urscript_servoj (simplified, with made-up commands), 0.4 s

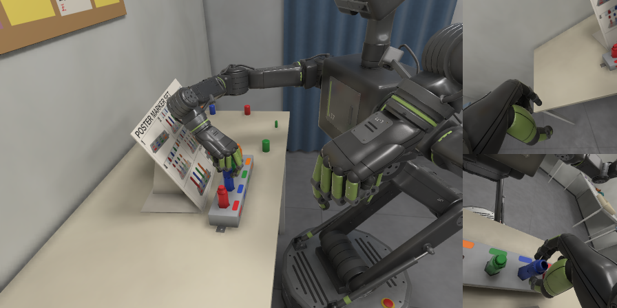R joints 91 9 -82 64 124 -93 -81, 454 34 108, 0 1 -100, -75 66 1, 32, tips 14 24 124, 23 71 125, 6 70 125, -10 41 66, -22 39 59. L joints 130 89 -80 109 98 -102 18, 341 431 300, -1 0 -100, -100 9 0, 27, tips 15 -17 125, 15 -75 125, 6 -44 74, -10 -41 66, -21 -39 59. Torso joints 280. Base. Camera 544 728 599, -13 -84 -53, -98 20 -8
right: servoj([1.5822, 0.1622, -1.4249, 1.1151, 2.1628, -1.6149, -1.4134])
right: rq_move(171)
right: set_thumb([0.014, 0.024, 0.124])
right: set_index([0.023, 0.071, 0.125])
right: set_middle([0.006, 0.070, 0.125])
right: set_ring([-0.010, 0.041, 0.066])
right: set_little([-0.022, 0.039, 0.059])
left: servoj([2.2744, 1.5451, -1.3904, 1.8996, 1.7024, -1.7816, 0.3075])
left: rq_move(182)
left: set_thumb([0.015, -0.017, 0.125])
left: set_index([0.015, -0.075, 0.125])
left: set_middle([0.006, -0.044, 0.074])
left: set_ring([-0.010, -0.041, 0.066])
left: set_little([-0.021, -0.039, 0.059])
set_torso([0.280])
set_base([0.000, 0.000, 0.0000])

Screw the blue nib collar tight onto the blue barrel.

right: servoj([1.6283, -0.0383, -1.4857, 0.8366, 2.1631, -1.9303, -1.9051])
right: rq_move(200)
right: set_thumb([0.015, 0.030, 0.124])
right: set_index([0.023, 0.065, 0.125])
right: set_middle([0.006, 0.063, 0.125])
right: set_little([-0.021, 0.039, 0.059])
left: servoj([2.2785, 1.5364, -1.3863, 1.8947, 1.7046, -1.7891, 0.3120])
left: set_index([0.015, -0.076, 0.125])
left: set_ring([-0.010, -0.041, 0.065])
set_torso([0.278])
set_base([0.000, 0.000, 0.0004])
